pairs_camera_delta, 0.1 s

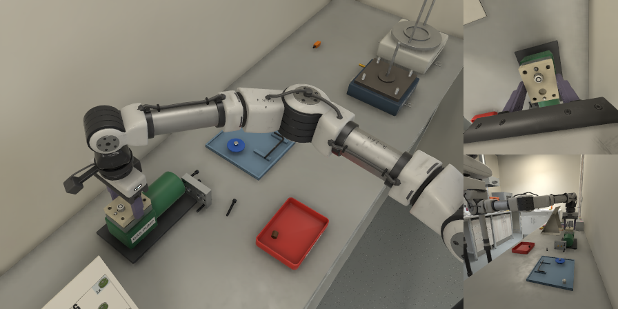R -219 104 907, -1 65 76, -77 -49 41, 58. Base. Camera 866, 3 -66 -75

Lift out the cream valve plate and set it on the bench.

position x=+0 y=-2 z=-2 grip=-10 | base forward=+0 left=+0 turn_left=+0.0
